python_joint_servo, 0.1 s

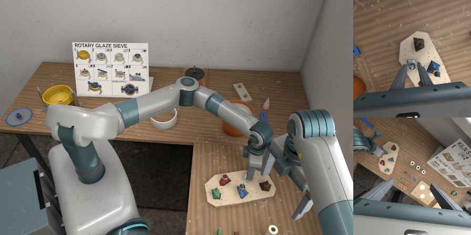R joints 125 47 -91 110 -58 104 -108, 484 -246 398, 0 0 -100, -8 -100 0, 128. L joints 83 13 -89 86 83 -88 34, 627 -5 51, 0 0 -100, -62 -78 0, 35. Torso joints 662. Base. Camera 87 -471 1096, 29 63 -72, 89 -45 -3
right.servo_j([2.186, 0.820, -1.586, 1.926, -1.017, 1.823, -1.883])
right.gripper.move(0.128)
left.servo_j([1.446, 0.235, -1.559, 1.505, 1.445, -1.543, 0.600])
left.gripper.move(0.035)
torso.move(0.662)
base.move(0.000, 0.000, 0.000)

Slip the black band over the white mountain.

left.servo_j([1.461, 0.237, -1.550, 1.512, 1.459, -1.558, 0.605])
